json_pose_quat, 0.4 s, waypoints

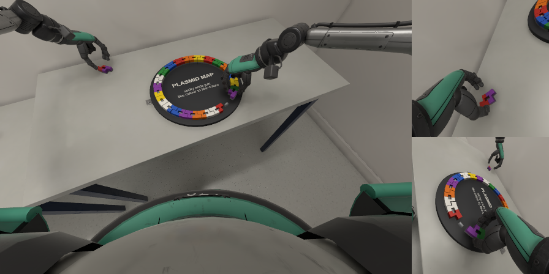R 488 -121 52, 1 0 -100, 45 89 1, 25, tips 15 27 124, 24 67 125, 6 67 125, -10 42 56, -22 42 51. L 671 405 43, 0 1 -100, -92 39 0, 48, tips 14 -16 124, 24 -78 125, 6 -78 125, -10 -40 66, -21 -39 60. Base. Head -2 58. Camera 106 -3 448, 44 -2 -90, -4 -100 0
{"right": {"position": [0.488, -0.121, 0.052], "rotation": [0.003, 0.232, 0.973, 0.002], "gripper": 0.025, "thumb": [0.015, 0.027, 0.124], "index": [0.024, 0.067, 0.125], "middle": [0.006, 0.067, 0.125], "ring": [-0.010, 0.042, 0.056], "little": [-0.022, 0.042, 0.051]}, "left": {"position": [0.671, 0.405, 0.043], "rotation": [0.002, -0.550, 0.835, 0.004], "gripper": 0.048, "thumb": [0.014, -0.016, 0.124], "index": [0.024, -0.078, 0.125], "middle": [0.006, -0.078, 0.125], "ring": [-0.010, -0.040, 0.066], "little": [-0.021, -0.039, 0.060]}, "base": [0.000, 0.000, 0.000], "head": [-0.043, 1.017]}

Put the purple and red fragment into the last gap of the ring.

{"right": {"position": [0.487, -0.121, 0.048], "rotation": [0.003, 0.221, 0.975, 0.002], "gripper": 0.010, "thumb": [0.017, 0.048, 0.117], "index": [0.022, 0.057, 0.122], "middle": [0.005, 0.057, 0.121], "ring": [-0.011, 0.043, 0.056]}, "left": {"position": [0.666, 0.405, 0.038], "thumb": [0.015, -0.015, 0.124]}}
